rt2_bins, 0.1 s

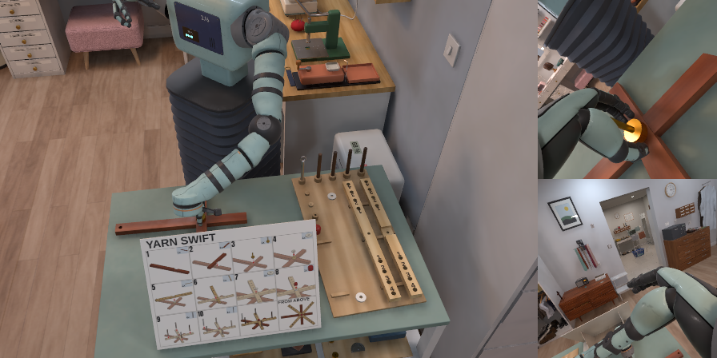R 342 71 596, -2 91 -41, 100 4 4, 81, tips 13 -10 103, 18 89 104, 3 90 105. L 439 272 35, 0 1 -100, 76 65 1, 38, tips 13 -14 104, 20 -64 105, 5 -64 105. Base. Camera 1092 1012 1185, -56 -41 -72, -59 81 -1

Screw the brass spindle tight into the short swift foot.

0 128 128 128 128 128 128 0 128 128 128 128 128 128 128 128 128 128 128 128 128 128 169 136 128 128 128 128 128 128 128 128 128 128 128 128
